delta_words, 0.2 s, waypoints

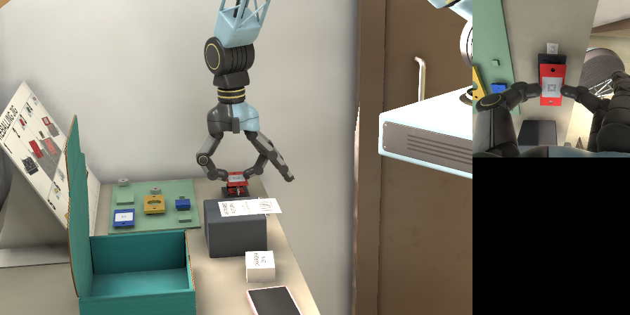R -18 586 1639, 2 100 0, 99 -2 12, 31, tips 0 -28 158, 30 113 166, 0 26 160, -30 113 166. Camera 642, -1 31 95, 100 3 0

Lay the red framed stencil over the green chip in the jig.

R down 4 close 15t500501500i500501500m500497499r500500500
